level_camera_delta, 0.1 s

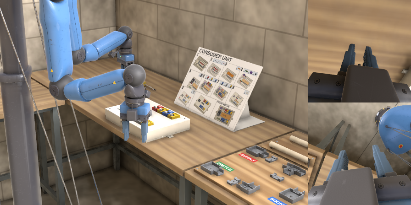R -63 708 1550, 0 100 0, -97 0 24, 54. L -142 753 2384, 0 100 -1, 52 -1 -86, 21. Base. Camera 850, 0 35 94, 100 0 0

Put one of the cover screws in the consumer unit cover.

R500500500 L484499564501476501500 B500500500
